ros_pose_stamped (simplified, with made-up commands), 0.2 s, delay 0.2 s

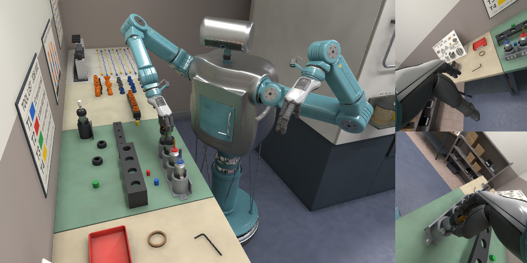R 415 -61 988, 0 0 -100, 28 96 0, 34, tips 16 23 124, 24 72 125, 6 72 125. L 339 412 1181, 0 0 -100, -100 0 0, 96, tips 15 12 123, 21 -106 124, 4 -106 125. Base. Camera 1115 686 1604, -66 -54 -52, -65 76 4
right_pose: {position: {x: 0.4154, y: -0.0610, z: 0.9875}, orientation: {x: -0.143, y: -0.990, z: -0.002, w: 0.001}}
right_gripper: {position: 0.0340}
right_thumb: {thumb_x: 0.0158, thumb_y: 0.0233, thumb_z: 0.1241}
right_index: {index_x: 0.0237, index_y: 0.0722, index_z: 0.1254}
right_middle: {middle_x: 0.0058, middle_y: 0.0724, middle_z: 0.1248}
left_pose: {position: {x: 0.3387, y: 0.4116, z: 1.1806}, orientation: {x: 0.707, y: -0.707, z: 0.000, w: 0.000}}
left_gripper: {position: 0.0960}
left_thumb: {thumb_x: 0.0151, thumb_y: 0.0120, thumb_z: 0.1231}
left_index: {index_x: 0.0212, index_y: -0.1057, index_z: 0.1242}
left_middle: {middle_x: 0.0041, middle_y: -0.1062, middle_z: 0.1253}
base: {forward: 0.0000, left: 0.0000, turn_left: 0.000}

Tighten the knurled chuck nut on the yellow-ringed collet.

right_pose: {position: {x: 0.4162, y: -0.0610, z: 0.9875}, orientation: {x: -0.242, y: -0.970, z: -0.001, w: -0.001}}
right_gripper: {position: 0.0194}
right_thumb: {thumb_x: 0.0174, thumb_y: 0.0414, thumb_z: 0.1198}
right_index: {index_x: 0.0226, index_y: 0.0625, index_z: 0.1234}
right_middle: {middle_x: 0.0058, middle_y: 0.0635, middle_z: 0.1220}
left_pose: {position: {x: 0.3388, y: 0.4114, z: 1.1808}, orientation: {x: 0.707, y: -0.707, z: 0.000, w: 0.000}}
base: {forward: 0.0001, left: 0.0001, turn_left: 0.000}
